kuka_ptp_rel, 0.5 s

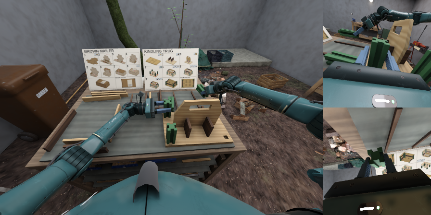R joints 71 55 -79 80 -118 41 -153, 659 -349 84, 70 9 -71, -12 99 0, 37. L joints 44 9 -44 57 -51 62 -95, 532 -84 103, -3 -100 6, -100 3 0, 46. Torso joints 417. Base. Head -6 43. Camera 112 -8 490, 73 -7 -68, -10 -100 0

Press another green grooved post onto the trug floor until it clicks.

R: PTP_REL {A1 5.00, A2 -2.62, A3 2.96, A4 -4.42, A5 11.28, A6 16.24, A7 8.84}
R: GRIP(0.4)
L: PTP_REL {A1 5.37, A2 8.96, A3 -3.68, A4 16.35, A5 -4.24, A6 -6.16, A7 17.65}
